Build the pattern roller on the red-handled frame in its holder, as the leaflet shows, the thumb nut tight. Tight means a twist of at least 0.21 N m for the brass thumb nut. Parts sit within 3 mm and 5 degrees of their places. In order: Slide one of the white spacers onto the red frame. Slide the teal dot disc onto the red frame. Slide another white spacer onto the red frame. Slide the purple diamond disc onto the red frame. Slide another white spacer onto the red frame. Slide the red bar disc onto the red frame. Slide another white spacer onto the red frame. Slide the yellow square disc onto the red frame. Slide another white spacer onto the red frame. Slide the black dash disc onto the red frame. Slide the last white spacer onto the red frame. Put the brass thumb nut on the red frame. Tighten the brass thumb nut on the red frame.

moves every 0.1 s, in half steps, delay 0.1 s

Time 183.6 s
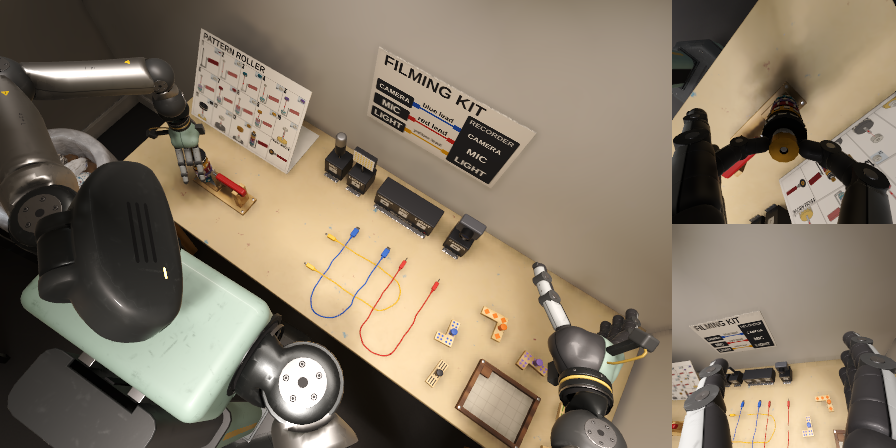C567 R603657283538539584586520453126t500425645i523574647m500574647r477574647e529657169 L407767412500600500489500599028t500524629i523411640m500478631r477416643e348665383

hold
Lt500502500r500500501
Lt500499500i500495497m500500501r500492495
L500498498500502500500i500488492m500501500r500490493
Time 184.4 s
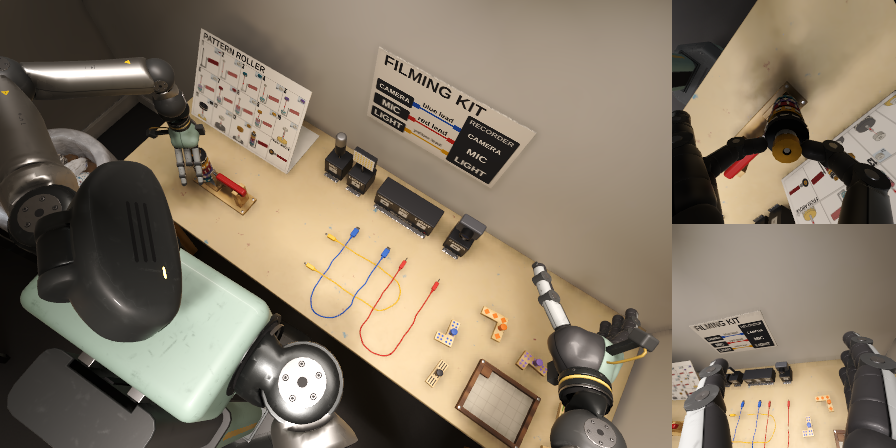C567 R603657283538539584586520453126t500425645i523574647m500574647r477574647e529657169 L408767412500600500491500600031t500526629i523399631m500477630r477401632e348665383

Lm500505500
Lm500505500
Lt500498499m500502499
Lt500491497i500503502m500510495r500500499
Lt500487494i500506505m500516490r500503503
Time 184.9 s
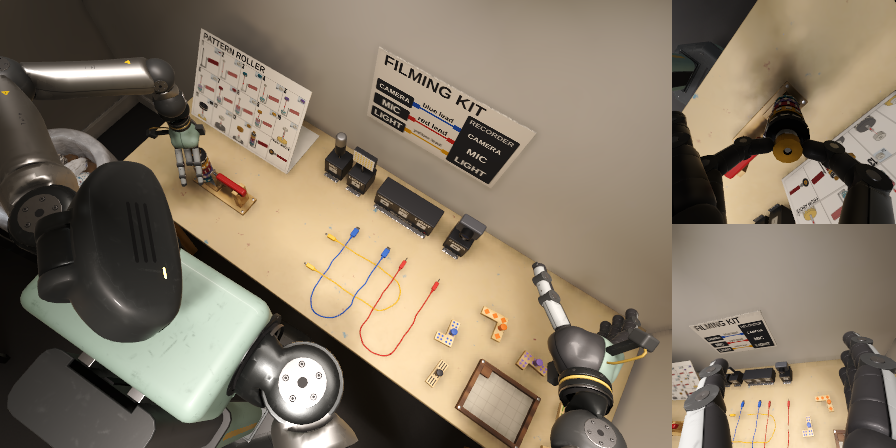C567 R603657283538539584586520453126t500425645i523574647m500574647r477574647e529657169 L408767412500600500491500600027t500527629i523398629m500482630r477400632e348665383

Li500506505m500516491r500506505
Lt500487495i500506505m500518491r500506504
Lt500487495i500506505m500518491r500506504
Li500507505m500519490r500505503
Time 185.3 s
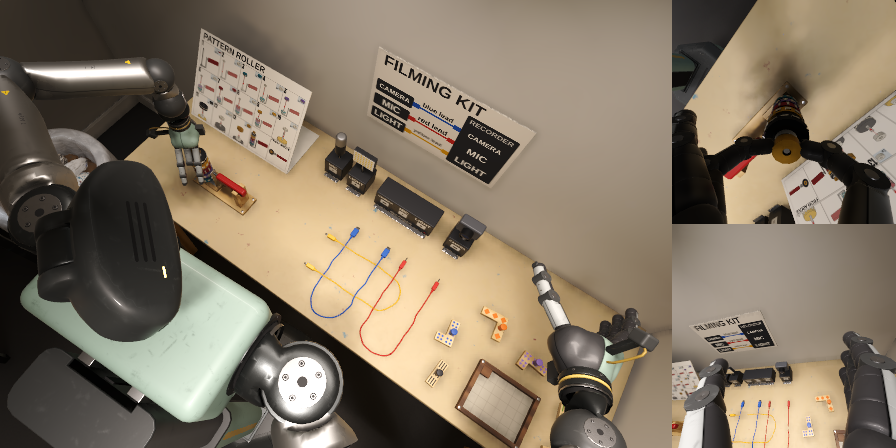C567 R603657283538539584586520453126t500425645i523574647m500574647r477574647e529657169 L408767412500600500491500600023t500524628i523405635m500483629r477407637e348665383

Lt500486494i500507504r500507504
Li500505503m500520489r500507504
Li500506503r500507504
L498498498500508500500i500507504r500506503
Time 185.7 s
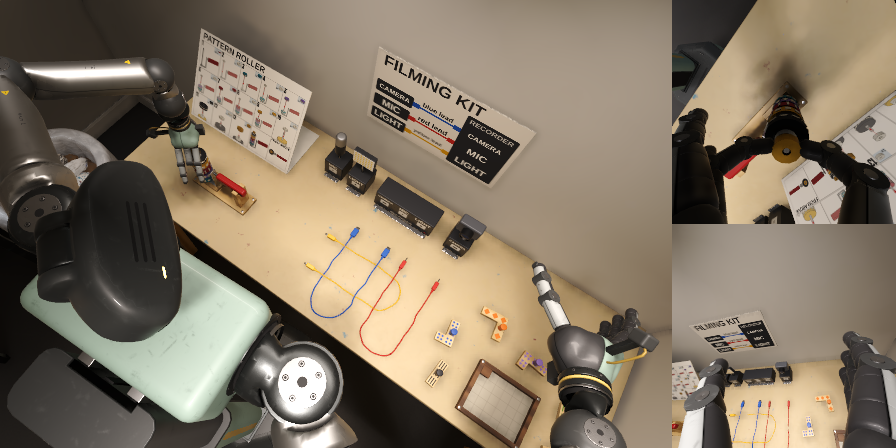C567 R603657283538539584586520453126t500425645i523574647m500574647r477574647e529657169 L408767412500600500491500600023t500524629i523412640m500483630r477415642e348665383

L498498498500518500500
L498498498500528500500t500486493i500505503m500521488r500504502
L500498498502536500500r500503501
L500498498502540500500r500503501
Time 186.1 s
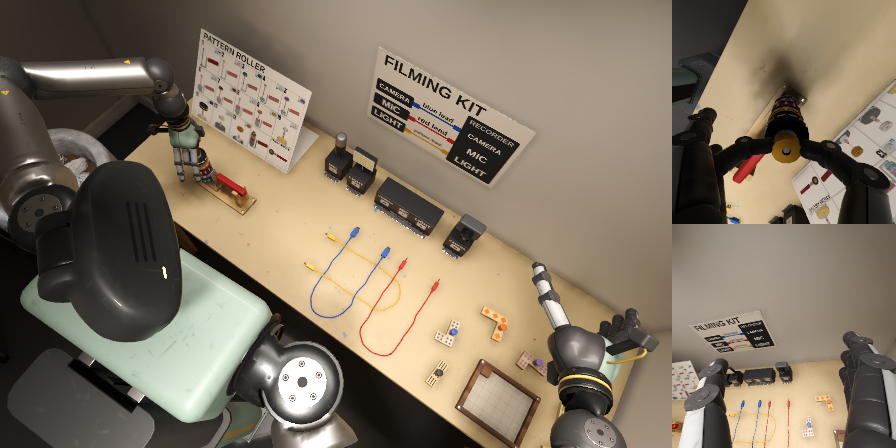C567 R603657283538539584586520453126t500425645i523574647m500574647r477574647e529657169 L408767412500600500507500600023t500524629i523419644m500483630r477420644e348665383

L498498498500542500500i500501500
L498498498500542500500m500521487
L500498498500542500500
L500498498500542500500t500485493i500502500e504492504
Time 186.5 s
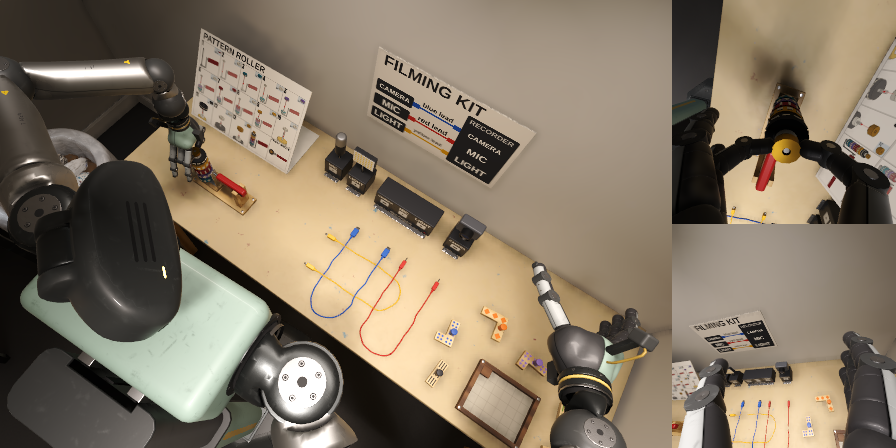C567 R603657283538539584586520453126t500425645i523574647m500574647r477574647e529657169 L407767412500600500537500593023t500524629i523421645m500483630r477423645e348665383

L500498498500542500500
L500498498500542500500
L500498496500542500500
L500498496500542500500
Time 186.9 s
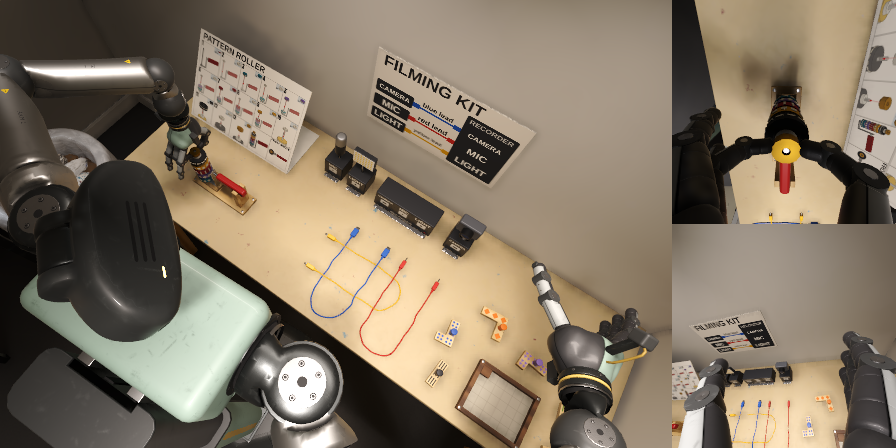C567 R602657283538539584586520453126t500425645i523574647m500574647r477574647e529657169 L407767412500600500564500577023t500524629i523423645m500483630r477423645e349664383

L500498496500542498500
L500498498500542498500
L500498496502542500500
L500498496502542500500
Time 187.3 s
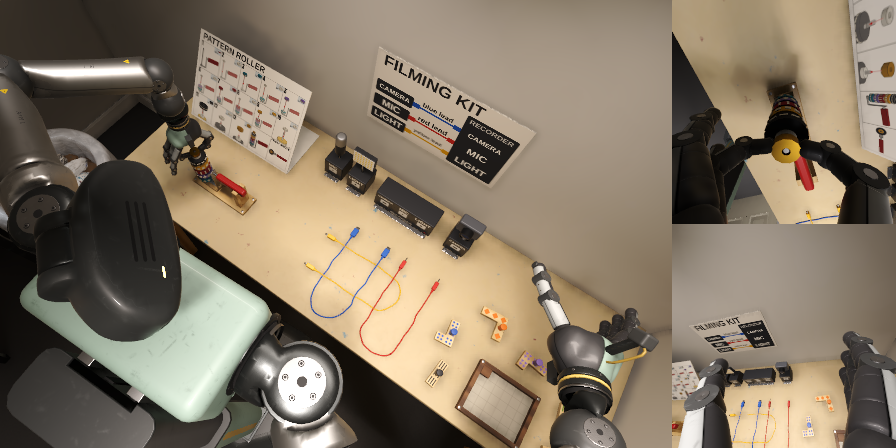C567 R602657283538539584586520453126t500425645i523574647m500574647r477574647e529657169 L407767412500600500585500553023t500524629i523423645m500483630r477423645e348664383

L500498498500542500500e504490502
L500498498500542500500
L502498498500542500500
L500498498500542500500
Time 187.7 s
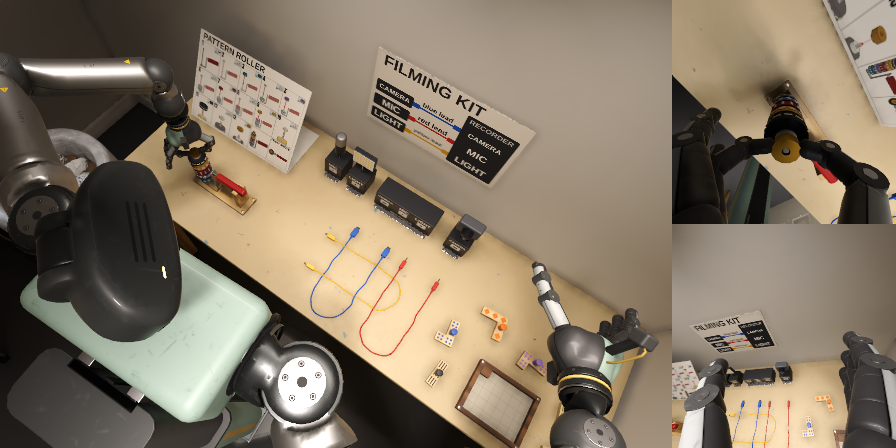C567 R602657283538539584586520453126t500425645i523574647m500574647r477574647e529657169 L407767412500600500597500524023t500524629i523423645m500483630r477423645e349663383

L500498498500542500500
L500498496500542500500
L500498496500540500500
L500498496502530500500
